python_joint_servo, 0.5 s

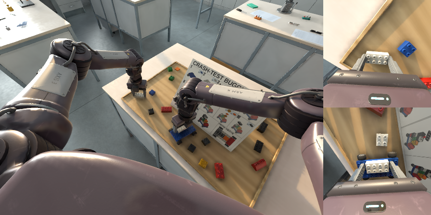R joints 84 3 -110 80 -69 -3 116, 444 38 57, 0 0 -100, 78 -62 0, 74. L joints 86 35 -125 55 -56 17 -50, 584 360 28, 1 0 -100, 24 -97 0, 63. Torso joints 884. Base. Head 21 55. Camera 125 28 683, 53 20 -83, 36 -93 0
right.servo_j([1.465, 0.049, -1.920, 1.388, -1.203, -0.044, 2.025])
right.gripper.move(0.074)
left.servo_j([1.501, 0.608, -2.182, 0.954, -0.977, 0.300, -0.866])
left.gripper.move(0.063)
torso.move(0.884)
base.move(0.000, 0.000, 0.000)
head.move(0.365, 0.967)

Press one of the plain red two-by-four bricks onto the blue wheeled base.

right.servo_j([1.500, 0.073, -1.888, 1.440, -1.241, -0.033, 2.048])
right.gripper.move(0.080)
left.servo_j([1.549, 0.639, -2.173, 1.015, -1.014, 0.286, -0.859])
left.gripper.move(0.051)
head.move(0.364, 0.967)
